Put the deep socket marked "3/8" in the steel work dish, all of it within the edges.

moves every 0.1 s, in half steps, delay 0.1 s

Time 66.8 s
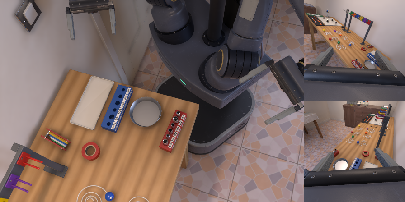C566 R435679383508534406401491488110e478642497 L541682327411518459455480587110e561644416

hold
Le486492488
Le467478471
Le453472460
Le452472454
Le452474451
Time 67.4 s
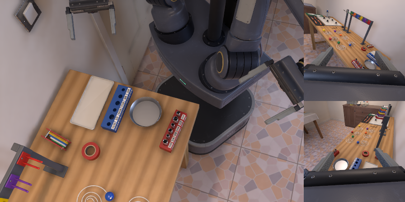C566 R435679384508534406401491488110e478642497 L541682327411519459455480587110e552640409

Le456476450
Le459480449
Le462484449
L498500499e464488456
L476512500505496494500e458502503
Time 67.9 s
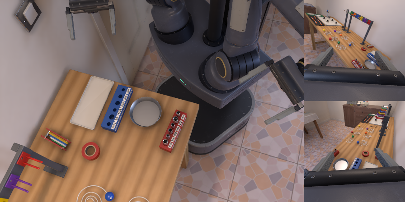C566 R435679383508534406401491488110e478642497 L541682327411518459455480587110e542635396

L446528504511488483500e439518553
L423542507515484476500e412532578
L413548507516480472496e394546578
L414552505519480472500e384560572
L415554507520480470480e378574566
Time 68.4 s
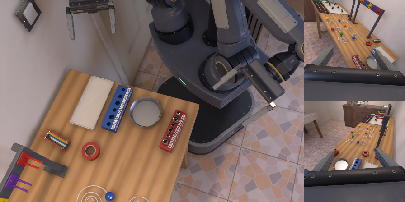C566 R435679384508534406401491488110e478642497 L525691327421538452442479579110e525641409

L417558508519480472500e380588558
L417558508519480472466e381604553
L421562509519480472500
L424566509519480472479e429614555
L431568507518480473500e468596559
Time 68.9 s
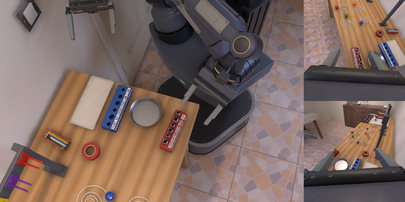C566 R435680384508534406401492488110e478642497 L503707329444565449424484563068e495665423

L435572508518480473483e505570562
L443578509518482473500e531534553
L451582508516482475495e535508536
L469576505514484478500e522492514
L483566504511486481500e513482500
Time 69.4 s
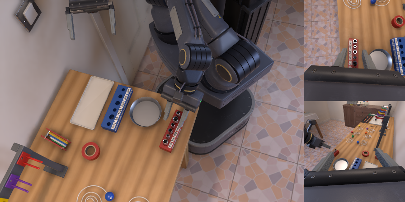C566 R435679384508534406401492488110e478642497 L488729331473585454411497546040e495679435

L495542503508492488500e508482497
L499516502
hold
hold
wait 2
L503498500
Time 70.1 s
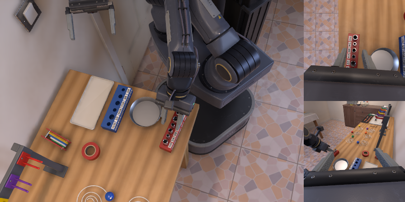C566 R435679384508534406401492488110e478642497 L487734331479587456410500543040e496677435

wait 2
L500520494e503484490
L496540489e505466478
L496546489e506460471
L498540490e506460471
L498532493e505466473
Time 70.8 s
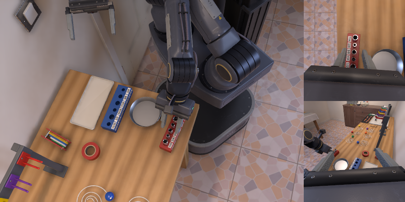C566 R435679384508534406401492488110e478642497 L486742330479587456410500543040e497669430

L498524496e504474477
L501512498e503486487
Le501498496
L503500500
L501500498502500501460
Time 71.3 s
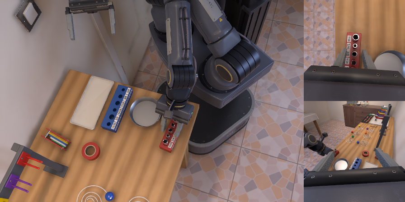C566 R435679384508534406401492488110e478642497 L485746329479587456410500543040e498666427

hold
hold
hold
hold
hold
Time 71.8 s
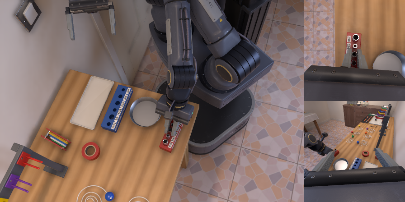C566 R435679384508534406401492488110e478642497 L485746329479588456410500543013e498665426

hold
hold
L502484501e519488503
L502468501e533478505
L501454498e531486510
L498448499500502500500e522496514
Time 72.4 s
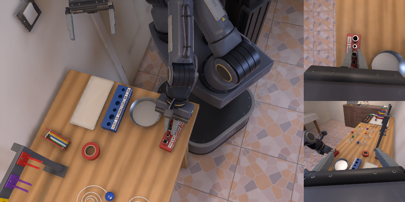C566 R435679384508534406401492488110e478642497 L485741329479588457410499543013e502663427

L489450507498510499500
L476458513498520499500e517502514
L465472520500530500500e507506511
L456484523500536500500e500506506
L455492525502536501500e500502503
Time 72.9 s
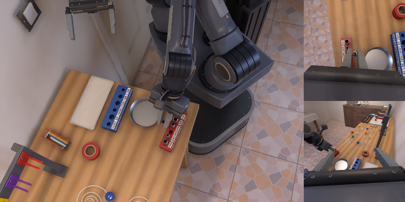C566 R435679384508534406401492488110e478642497 L478732333471588461420500560013e506664431

L457496526502536501500e507492498
L458500530502538501500e505494497
L459504533499538502500e500500500
L461508533499538502500e500496497
L464512535502538501500e506486490
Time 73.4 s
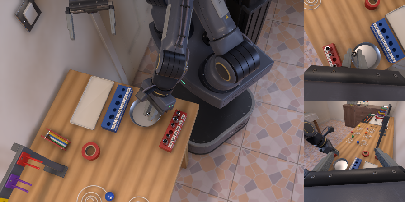C566 R435679384508534406401492488110e478642497 L468732340461587471441501581013e506663431

L472518536502538501500e503490490
L479524537500536500500e504492493
L493528536500530500500e504494495
L502528531500524500500e499502502
L506518518502514501500e495508503
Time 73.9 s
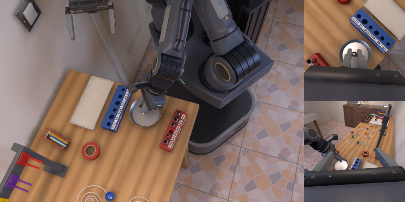C566 R435679384508534406401491488110e478642497 L462738350454588485470500596013e507662430

Le496504502
hold
hold
L501512498e503486490
L501524498e507476480
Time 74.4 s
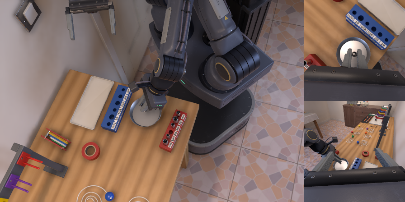C566 R435679384508534406401492488110e478642497 L462740350453588487472500596013e506662430

L501526498e501482480
L503522500e493494489
L503518500
L503512500
L501506498
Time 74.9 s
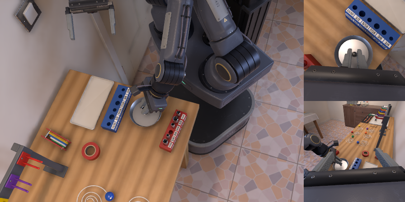C566 R435679384508534406401492488110e478642497 L462746350453588487472499596013e506659426

hold
hold
hold
L503500500500500500527
hold
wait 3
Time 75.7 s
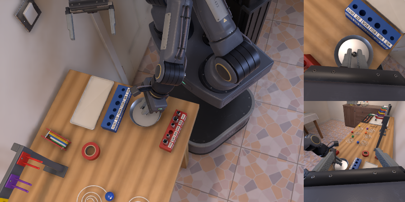C566 R435679384508534406401492488110e478642497 L462746350453588487472500596028e505659426

hold
hold
hold
Le509488492
Le525464474
Le539446457
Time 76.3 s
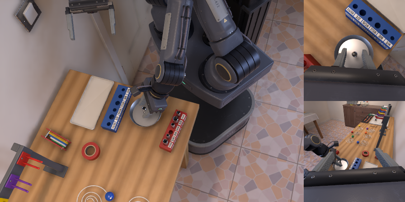C566 R435680384508534406401492488110e478642497 L462746350454588487472500596040e507656423

Le543444450
Le541448446
Le540452444
Le539456442
Le537464442
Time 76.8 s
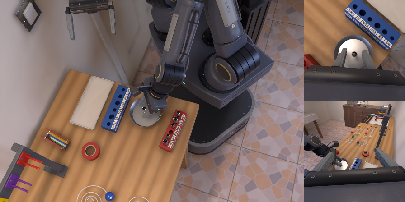C566 R435679384508534406401492488110e478642497 L462746350453588487472499596040e518643409

L503492500500500500505e535472456
L506474502e538486493
L509462502e537498521
L507474501e530496508
Le521490481
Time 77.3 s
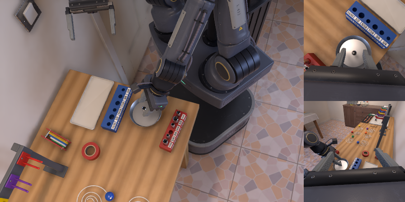C566 R435679384508534406401492488110e478642497 L463741351453588487473500596045e527639405

L503496500500500500526e521488476
L509470502e532498512
L515440505500500500538e551506539
L519424506e565508537
L519428506500498500525e561508531
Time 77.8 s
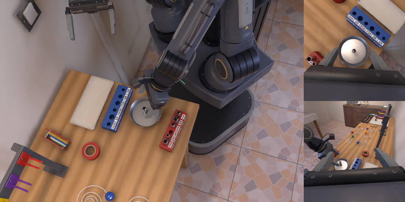C566 R435679384509534406401492488110e478642497 L465733351453588487473500596092e534638407

L517434504e552510526
L513446503e534510521
L507470501
L503488500
hold
